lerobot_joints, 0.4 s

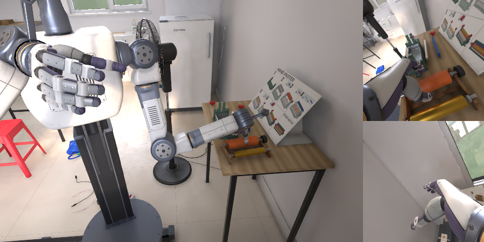R joints 70 13 -50 133 13 -90 125, 473 83 581, 42 88 -22, 91 -38 19, 96, tips 15 -12 123, 21 106 124, 4 106 125, -13 107 122, -28 104 102. L joints 16 0 72 103 -57 -90 91, 154 641 71, 2 32 -95, 98 -21 -5, 62, tips 15 -8 125, 24 -85 126, 6 -85 125, -10 -40 66, -21 -39 60. Torso joints 751. Camera 798 62 685, -78 32 -53, 40 92 -3
{"right_j1.pos": 69.6, "right_j2.pos": 12.5, "right_j3.pos": -50.4, "right_j4.pos": 132.5, "right_j5.pos": 12.7, "right_j6.pos": -90.2, "right_j7.pos": 124.9, "right_grip.pos": 100, "right_thumb_x.pos": 14.9, "right_thumb_y.pos": -12.0, "right_thumb_z.pos": 123.1, "right_index_x.pos": 21.1, "right_index_y.pos": 105.6, "right_index_z.pos": 124.2, "right_middle_x.pos": 3.9, "right_middle_y.pos": 106.3, "right_middle_z.pos": 125.3, "right_ring_x.pos": -12.5, "right_ring_y.pos": 106.7, "right_ring_z.pos": 121.6, "right_little_x.pos": -28.1, "right_little_y.pos": 104.4, "right_little_z.pos": 102.2, "left_j1.pos": 16.5, "left_j2.pos": -0.2, "left_j3.pos": 72.4, "left_j4.pos": 103.4, "left_j5.pos": -56.6, "left_j6.pos": -89.7, "left_j7.pos": 90.6, "left_grip.pos": 64, "left_thumb_x.pos": 15.1, "left_thumb_y.pos": -8.5, "left_thumb_z.pos": 124.7, "left_index_x.pos": 23.6, "left_index_y.pos": -85.3, "left_index_z.pos": 125.7, "left_middle_x.pos": 5.9, "left_middle_y.pos": -85.2, "left_middle_z.pos": 125.3, "left_ring_x.pos": -10.0, "left_ring_y.pos": -40.1, "left_ring_z.pos": 66.0, "left_little_x.pos": -21.5, "left_little_y.pos": -38.9, "left_little_z.pos": 59.8, "t1.pos": 751.1}

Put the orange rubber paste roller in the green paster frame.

{"right_j1.pos": 69.6, "right_j2.pos": 12.5, "right_j3.pos": -50.4, "right_j4.pos": 132.5, "right_j5.pos": 12.7, "right_j6.pos": -90.1, "right_j7.pos": 124.9, "right_grip.pos": 100, "right_thumb_x.pos": 14.9, "right_thumb_y.pos": -12.0, "right_thumb_z.pos": 123.1, "right_index_x.pos": 21.1, "right_index_y.pos": 105.6, "right_index_z.pos": 124.2, "right_middle_x.pos": 3.9, "right_middle_y.pos": 106.3, "right_middle_z.pos": 125.3, "right_ring_x.pos": -12.6, "right_ring_y.pos": 106.7, "right_ring_z.pos": 121.6, "right_little_x.pos": -28.1, "right_little_y.pos": 104.3, "right_little_z.pos": 102.2, "left_j1.pos": 16.0, "left_j2.pos": 0.5, "left_j3.pos": 73.4, "left_j4.pos": 98.1, "left_j5.pos": -55.9, "left_j6.pos": -86.3, "left_j7.pos": 94.1, "left_grip.pos": 65, "left_thumb_x.pos": 15.2, "left_thumb_y.pos": -8.2, "left_thumb_z.pos": 124.7, "left_index_x.pos": 23.6, "left_index_y.pos": -85.5, "left_index_z.pos": 125.7, "left_middle_x.pos": 5.9, "left_middle_y.pos": -84.8, "left_middle_z.pos": 125.6, "left_ring_x.pos": -10.0, "left_ring_y.pos": -40.9, "left_ring_z.pos": 65.9, "left_little_x.pos": -21.2, "left_little_y.pos": -38.9, "left_little_z.pos": 59.9, "t1.pos": 751.1}
